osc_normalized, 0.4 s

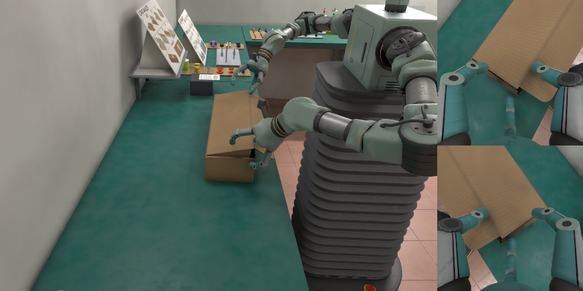R 453 -230 920, 49 49 -72, 56 -81 -17, 77, tips 0 -50 147, 43 25 146, -31 23 144. L 453 245 916, 48 -49 -72, -56 -81 18, 84, tips 0 50 147, 43 -25 146, -44 -25 147. Base. Camera 517 1128 1436, 2 -86 -50, -100 -4 2

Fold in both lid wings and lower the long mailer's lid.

[-0.005, -0.005, -0.071, -0.007, -0.003, -0.001, -0.29, 0.000, -0.008, -0.007, 0.000, 0.000, 0.000, -0.069, 0.027, 0.007, -0.007, -0.003, -0.071, 0.000, 0.000, 0.000, -0.19, 0.000, 0.000, 0.000, 0.000, 0.000, 0.000, 0.000, 0.000, 0.000, -0.001, -0.001, -0.001]
